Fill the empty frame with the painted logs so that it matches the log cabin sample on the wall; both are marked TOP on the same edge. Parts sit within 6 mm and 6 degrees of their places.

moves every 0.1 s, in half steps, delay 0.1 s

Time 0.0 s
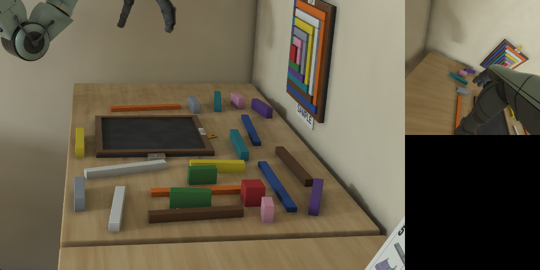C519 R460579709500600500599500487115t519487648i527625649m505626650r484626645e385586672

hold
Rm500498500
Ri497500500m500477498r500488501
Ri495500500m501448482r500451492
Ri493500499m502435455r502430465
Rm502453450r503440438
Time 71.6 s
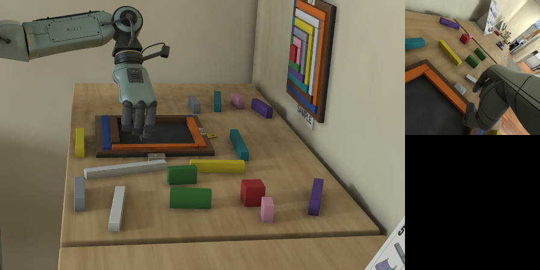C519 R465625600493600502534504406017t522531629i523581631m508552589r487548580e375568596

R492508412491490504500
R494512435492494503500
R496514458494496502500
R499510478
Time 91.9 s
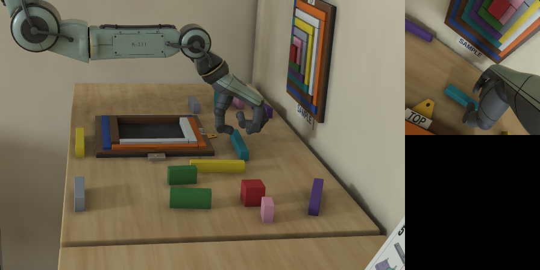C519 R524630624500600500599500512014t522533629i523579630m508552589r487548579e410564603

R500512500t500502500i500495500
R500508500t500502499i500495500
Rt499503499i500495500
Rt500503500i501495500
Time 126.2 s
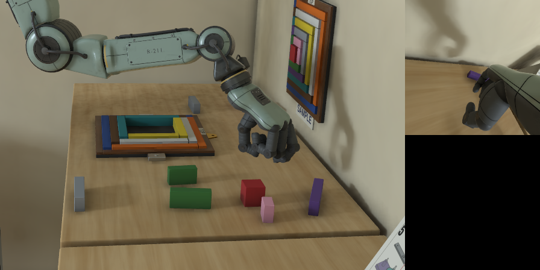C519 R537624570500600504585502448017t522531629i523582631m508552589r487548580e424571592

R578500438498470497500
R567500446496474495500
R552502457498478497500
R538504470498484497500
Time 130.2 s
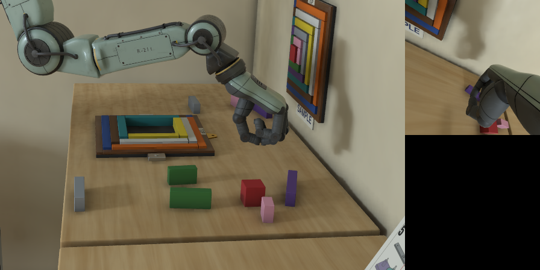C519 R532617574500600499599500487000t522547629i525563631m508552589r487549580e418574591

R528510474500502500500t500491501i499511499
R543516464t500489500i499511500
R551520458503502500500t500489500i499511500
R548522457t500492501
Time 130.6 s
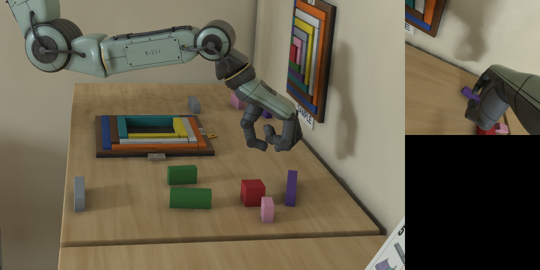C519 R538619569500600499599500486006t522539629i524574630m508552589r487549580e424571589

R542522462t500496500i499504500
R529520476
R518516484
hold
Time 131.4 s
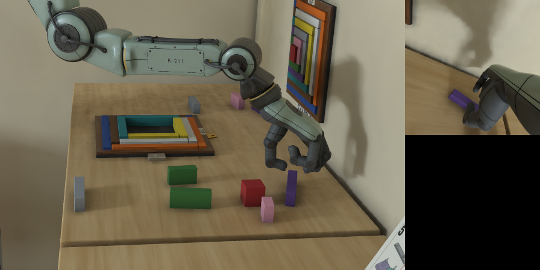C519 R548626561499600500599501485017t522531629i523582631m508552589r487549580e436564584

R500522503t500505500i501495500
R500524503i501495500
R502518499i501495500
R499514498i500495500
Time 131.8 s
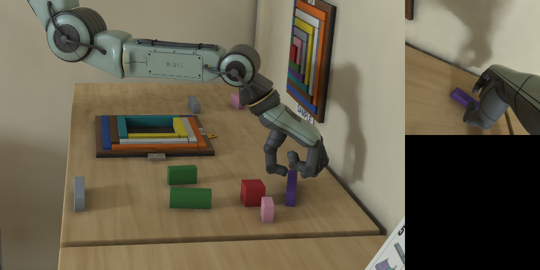C519 R548629561500600500599500485011t522535629i524578631m508552589r487549580e435564584

R500506500t500501500i500495500
Rt500502500i500495500
R500502500t500503500i501495500
Rt500504500i501495500
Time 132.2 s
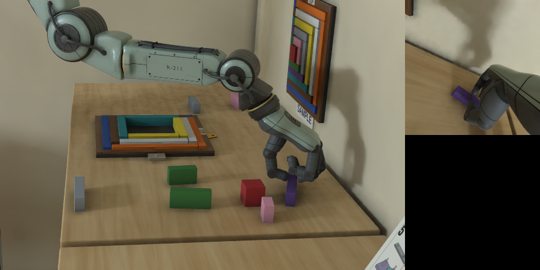C519 R548631561500600500599500485006t522537629i524572631m508552589r487549580e436564584

Rt500500499i500499499
Rt500503498i500497498m500500498r500500498
Rt501505496i501495496m500500496r500500496
R500500500t501506497i501494497
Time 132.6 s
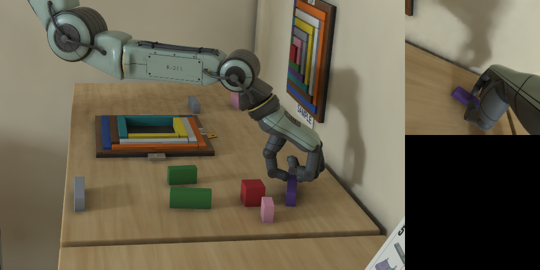C519 R548631561500600500599500485005t522537629i524570631m508552589r487549579e436564584

Rt501508497i501493497m500500496r500500496
Rm500500496r500500497
R500498500m500500496r500500497
R500492500m500500496r500501497
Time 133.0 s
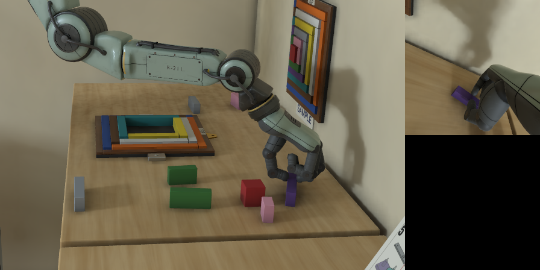C519 R548631561500600500599500485005t522537629i524570631m508553584r487549574e436564584

R498482501
R494466505m500500496r500501497
R487452512
R467448529500498500500m500501497r500501497
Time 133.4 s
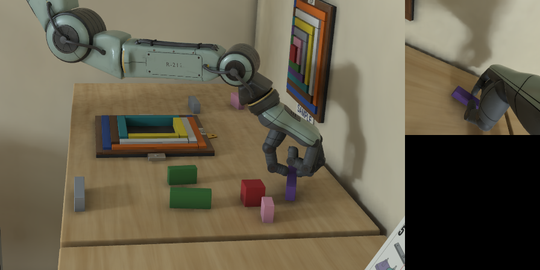C519 R548627561500600500599500485005t522537629i524570631m508553579r487550571e434565584

R445452547500494500500
R426470562498492501500
R414486573498492501500
R411498578501492502500
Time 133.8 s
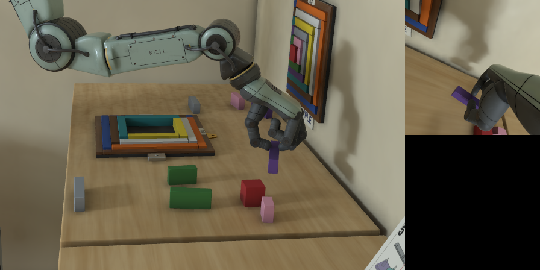C519 R537617571501600499599499488006t522537629i524570631m508554576r487551568e423572589

R411502578501490502500
R411502578500490503500
R409502579500490503500
R409504579500490503500
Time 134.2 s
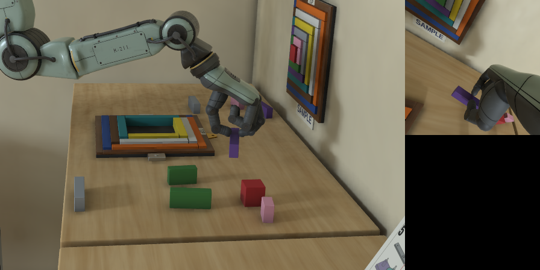C519 R517617588501600498600499495006t522537629i524570631m508554576r487551568e402579596

R409504579500492503500
R409502579501492502500
R409502579501490502500
R409502579500490503500
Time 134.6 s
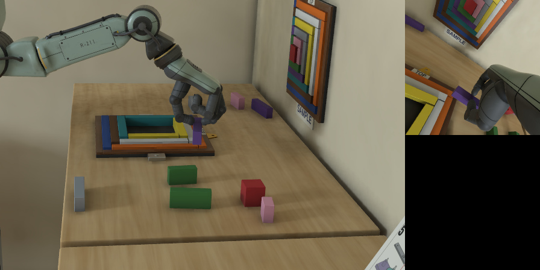C519 R497617605501600497600499501006t522537629i524570631m508554576r487551568e382581599

R411502578498490501500
R414504575500490500500
R416504574501492502500
R421506568501492502500
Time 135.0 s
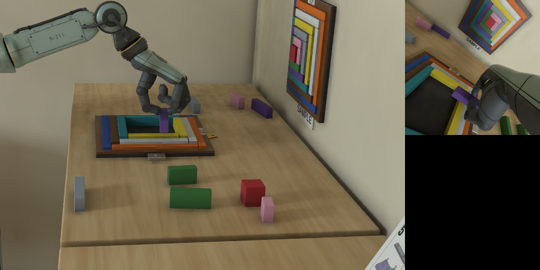C519 R477617621502600496600498508006t522537629i524570631m508554576r487551568e365579594

R429510562501492502500
R444514549501494502500
R460516534501496502500
R480510520
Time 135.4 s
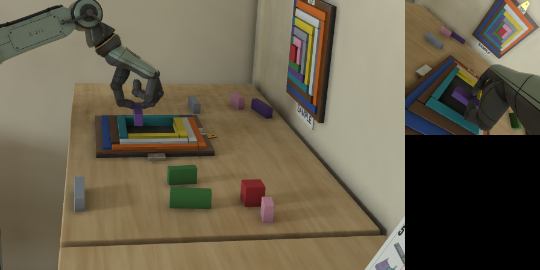C519 R461619634502600495599498513006t522537629i524570631m508554576r487551568e358577585

R492504509
hold
R500502500501498502500
hold
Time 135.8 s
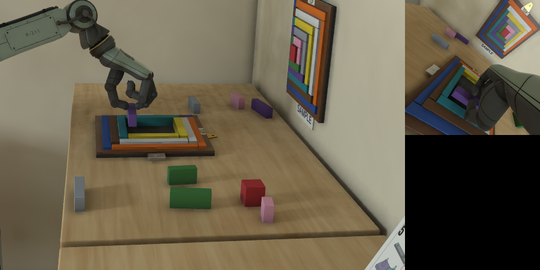C519 R458620637502600496599499514006t522537629i524570631m508554576r487551568e358576583

hold
R500506500502498503500
R500512500505496506500
R502514499504496505500
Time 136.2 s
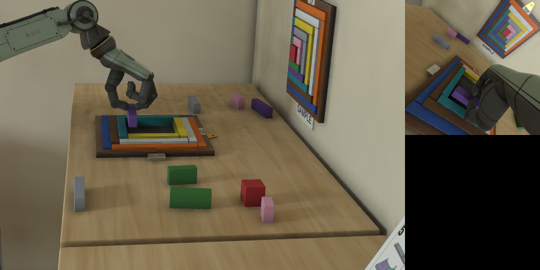C519 R458621637500600497599500515006t522537629i524570631m508554576r487551568e358577583

R500512500
R498506501
R496502505
R497504502506500501500
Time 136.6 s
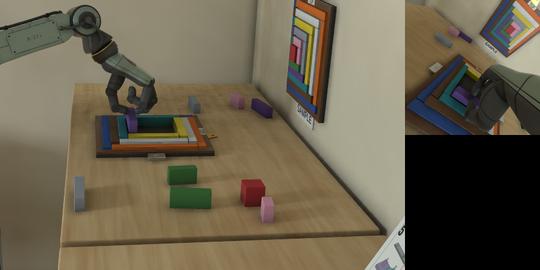C519 R458623637498600498598502517006t522537629i524570631m508554576r487551568e357577584

R498508497508500501500
R498518497
R498526497
R499524498
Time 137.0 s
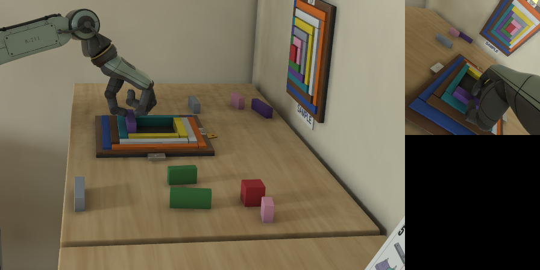C519 R458626637497600502598502517006t522537629i524570631m508554576r487551568e356576584

R499514498
R499506498
hold
hold
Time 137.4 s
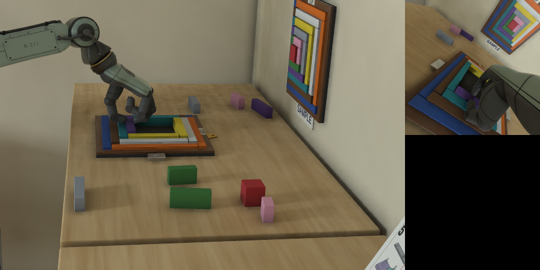C519 R458629637498600502598502517006t522537629i524570631m508554576r487551568e355576584

Rt500506498i501495498r500501499
R498502501t500502499i500498499r500501500
Rt500499500i500501500r500499500
R499498498r500499501
R500490500t500498500i500501500
R502482503t500498500i500501500
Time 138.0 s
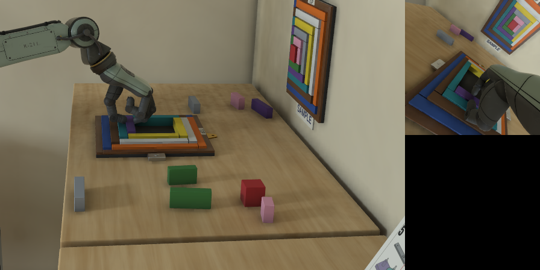C519 R457629637498600502598502517007t522537629i524571631m508554576r487551568e355576584

R515476511t500497500i499505500m500499503r500499502
R531474522500498500500t500494500i499508500m500499507r500498506
R554480537502496499500t500494501i499509500m500500507r500499506
R573488553500496497500t500497500m500500507r500499507
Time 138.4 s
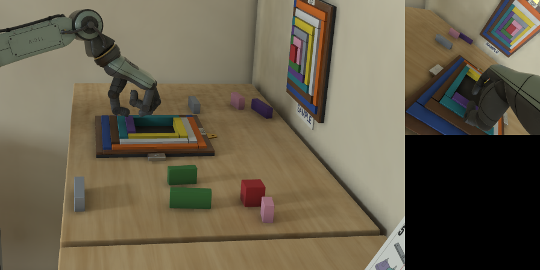C519 R461624639498600502598502518012t522533629i523576631m508553579r487549571e359577586

R587492561499494496500m500500506r500500506
R592496564499494496500t500501499m500500505
R593498566500494497500m500500503r500500502
R592498569502494496500
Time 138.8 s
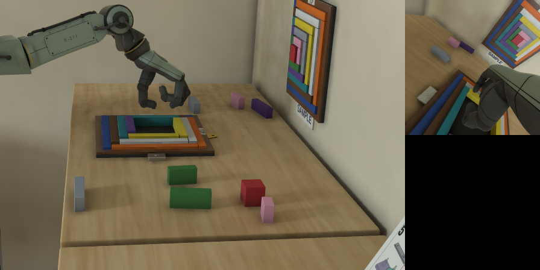C519 R479623652500600502598500522018t522530629i523582631m508553588r487549579e378581597

R594498567501494494500
R593498566501494494500
R593498566501494494500
R594500567501494494500
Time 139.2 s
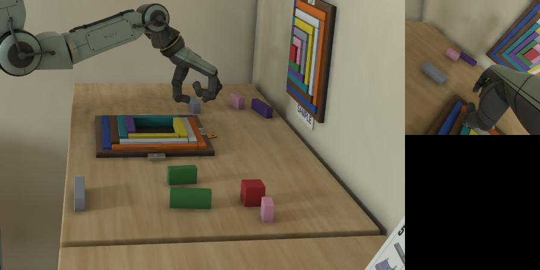C519 R500622668502600502596498526017t522531629i523582631m508553589r487549579e398579609

R594500567501494494500
R593498566502494493500
R587500561502494493500
R580502555501494494500
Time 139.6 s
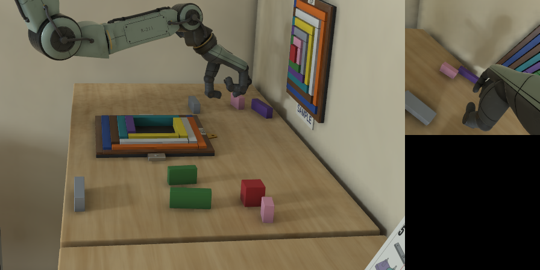C519 R518622681504600502595496530017t522531629i523582631m508553589r487549579e418571622

R572502551502496496500
R563504546502496496500
R554508540502496496500
R542512531502498496500
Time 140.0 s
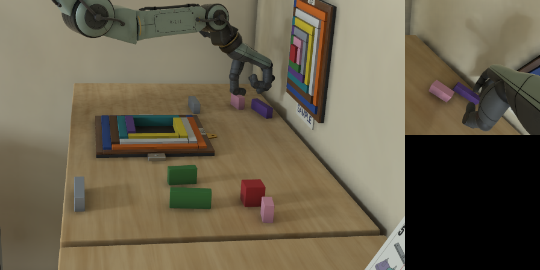C519 R537623694506600503594493535017t522531629i523582631m508553589r487549579e434559632

R529512519502498496500
R511508509
hold
hold
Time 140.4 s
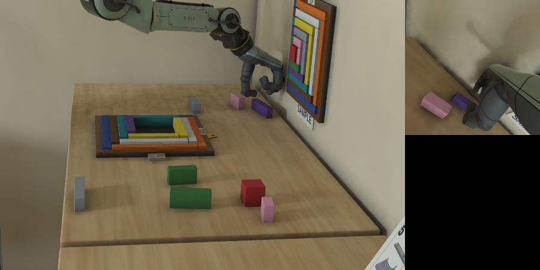C519 R544625699508600503593492536017t522531629i523581631m508553589r487549579e442552637

hold
R502514499t500502500i500497500
R502526499499502498500t500505500i500495500
R502526499i501495500
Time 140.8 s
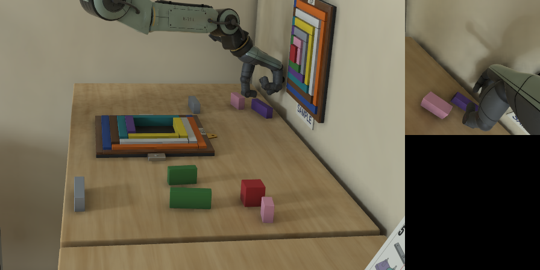C519 R544626699508600504593491536017t522531629i523581631m508553589r487549579e442552637

R500520500i501495500
R499514498t500502500i501495500
R500506500t500497500i500495500
R500502500i500495500
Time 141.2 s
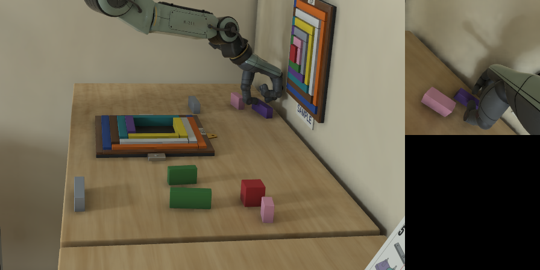C519 R544631699509600503593491535008t522536629i524574631m508553589r487549579e444550638

Ri500495500
Ri501495500
Ri501495500
Ri501495500
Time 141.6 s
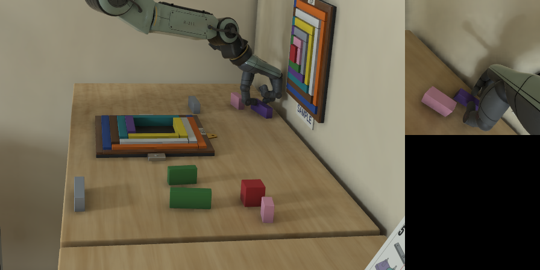C519 R544631699509600503593491535009t522533629i524568631m508553589r487549579e444549639

Rt500502499i500498498
Rt500505499i500498498m500500497r500500498
Rm500500496r500500496
Rt500505499i501495498
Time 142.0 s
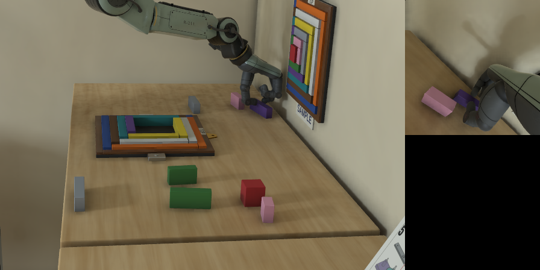C519 R544631699509600503593491535008t522533629i525566631m508553589r487549579e444549639

R500500500i501493496m500500496r500500497
R500494500t500504498m500500496r500500497
R500484500
R499462498500498500500t500505497i502491495m500500496r500501497
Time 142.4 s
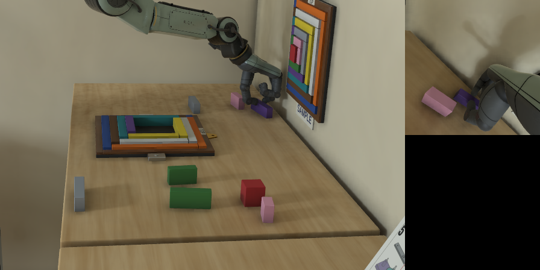C519 R544631699509600503593491535006t522536630i524568632m508553584r487549575e444550638

R494448495500496500500r500501497
R477454485500490500500m500500496r500501497
R462466476500482500500m500500497r500501497
R453476470501476502500
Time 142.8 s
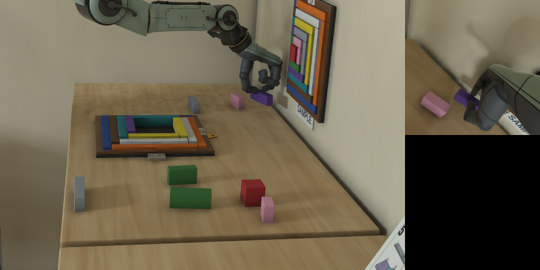C519 R542622698509600503592490539006t523536630i525568632m508553579r487550571e438556634

R440486459500468503500m500501498r500501498
R425496448498460501500
R413502442500454500500
R404502437501450502500
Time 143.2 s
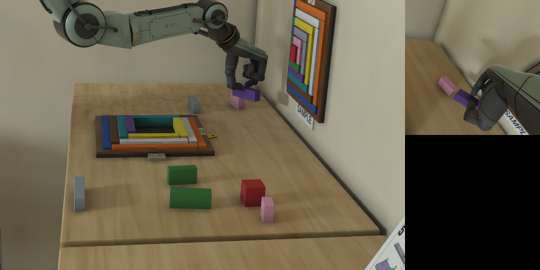C519 R529618689508600505580490559006t523536630i525568632m508554576r487551568e427567623

R402502433500448503500
R402502433500448503500
R402502433500448503500
R400502434498448504500
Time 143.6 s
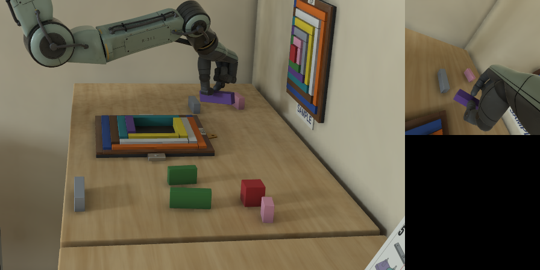C519 R507618675507599508552490585006t523536630i525568632m508554576r487551568e413575611

R401504436499448506500
R401504436499446506500
R408504439500450503500
R418504446500456503500
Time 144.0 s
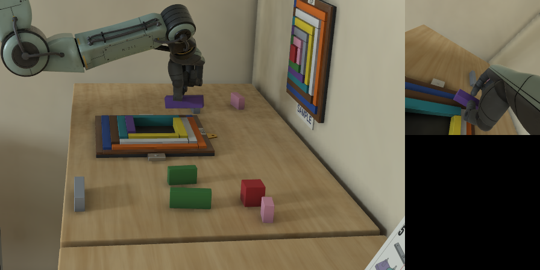C519 R485618660503600509515490598006t523536630i525568632m508554576r487551568e402579604

R434504457498466504500
R454504467498474504500
R474506482498484504500
R491502494
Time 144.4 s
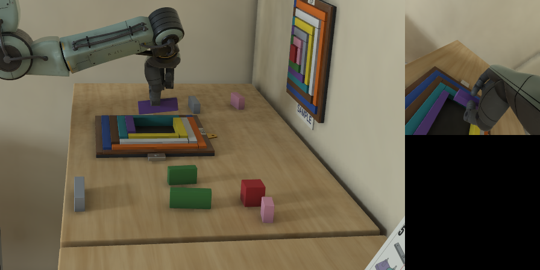C519 R470619650501600510488491599006t523536630i525568632m508554576r487551568e395580601

hold
hold
R500502500500500503500
R503502500496498508500
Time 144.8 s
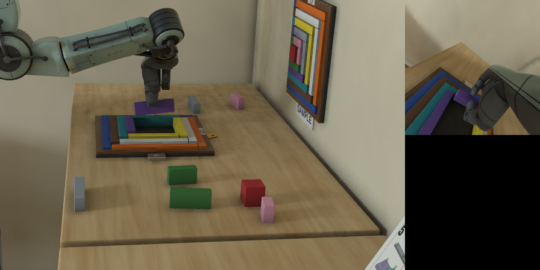C519 R469619650499600509485491599006t523536630i525568632m508554576r487551568e396580601

R504502502494498512500
R504502502493498515500
R503502500493498515500
R503504500496500508500
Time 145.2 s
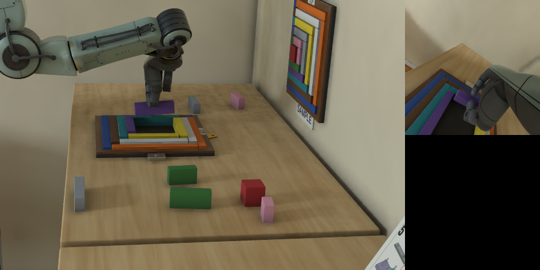C519 R469620650491599505485494599006t523536630i525568632m508554576r487551568e401579602

R500508500
R500510500
R498510501
R497508500
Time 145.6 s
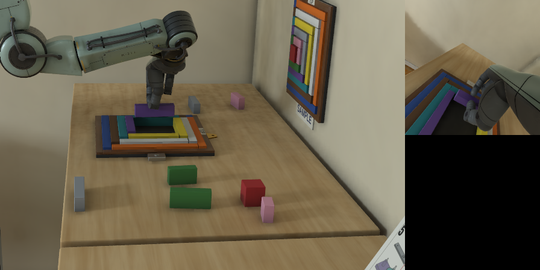C519 R469621650487599503485495599006t523536630i525568632m508554576r487551568e403578603

R496504501
R497508502
R498514501
R500522503
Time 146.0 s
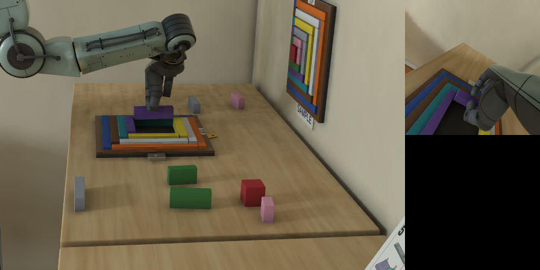C519 R468623650487599503485495599006t523536630i525568632m508554576r487551568e402579603

R501526504
R501522502
R500514500
hold
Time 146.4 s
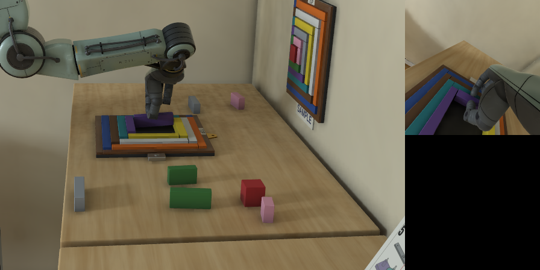C519 R469628651487599503485495599006t523536630i525568632m508554576r487551568e402579603

hold
R500500500
hold
Rt500504498i501494497r500501500
R500502500t500501499i500498499r500501500
Rt500499500i500501500r500499500
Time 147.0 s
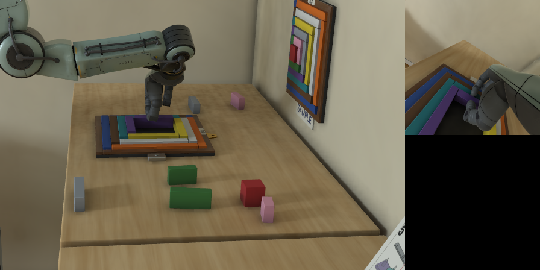C519 R469629651487599503485495599006t523536630i525568632m508554576r487552568e401579603

Rr500499500
R500498500t500498500i500501500
R500488500t500498500i500502500
R500480497t500497500i499505500m500499503r500499503
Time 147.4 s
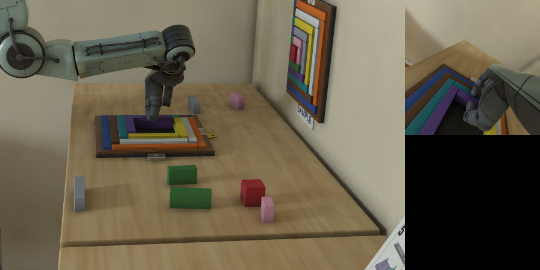C519 R469629651487599503485495599008t523535630i525569632m508554576r487551568e401579603

R497476480500508500500t500495499i499509499m500499508r500499506
R494476458499518498500t500493500i499511499m500499510r500497508
R489482431499530498500t500496499i499508499m500499508r500499507
R487490408499540498500t499500500m500500506r500499506
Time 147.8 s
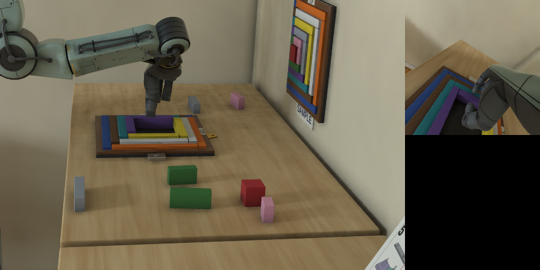C519 R468623644489599504495495600019t523528629i524580631m508552584r487548575e398579601

R486496393498544497500
R484498387496546498500t500503500r500500502
R482500387496546498500m500500501
R482502387495546496500
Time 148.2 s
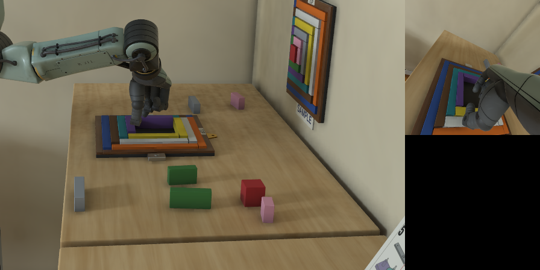C519 R465622620492599507529495596019t522529629i523582631m508552589r487548579e384581599

R480502388493544498500
R477502391493542500500
R474502393493540500500
R472502394493540500500
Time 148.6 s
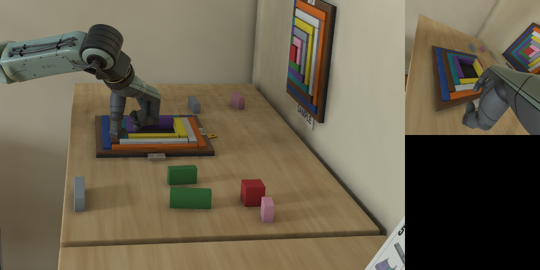C519 R461622596497600507559496581018t522530629i523582631m508552589r487548579e374580603

R469502394493542500500
R468500392493542500500
R464502390493544500500
R460502388493546500500
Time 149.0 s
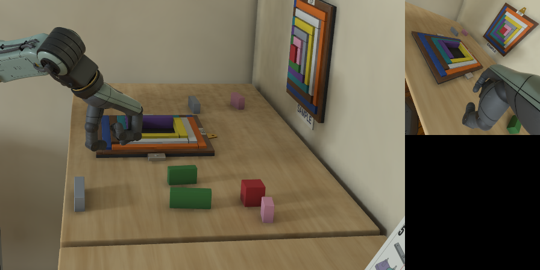C519 R454622572500600505581497558018t522530629i523582631m508552589r487548579e373580607

R461504392494546502500
R464508403492542503500
R468510419492536503500
R477512442495526504500
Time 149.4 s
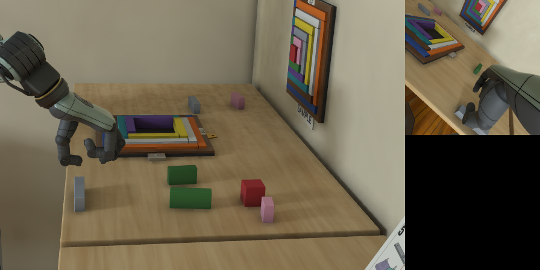C519 R446623550501600502596499528018t522530629i523582631m508552589r487548579e376580609

R486512463497516502500
R494508482
hold
hold
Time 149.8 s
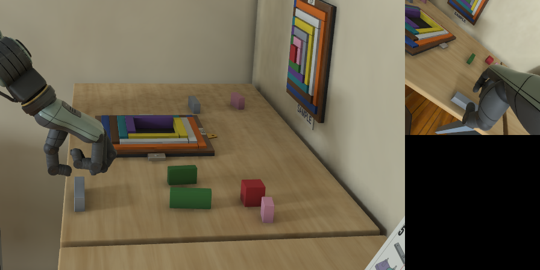C519 R443625543500600501598500518018t522530629i523582631m508552589r487548579e377580609

R501514502498500501500i500499500
R500526503t500504500i500495500
R498526501
R499520498t500504500i501495500
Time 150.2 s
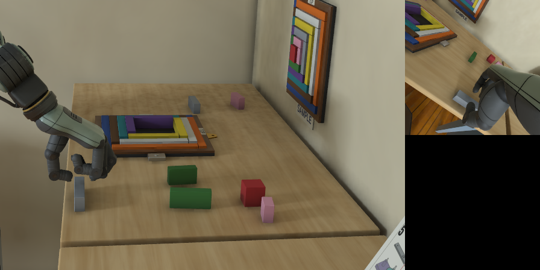C519 R443629543500600500598500518015t522532629i523579631m508552589r487548579e377580609

R500512500t500503500i501495500
R500506500i501495500
R500504500t500502500i501495500
Rt499503500i500495500
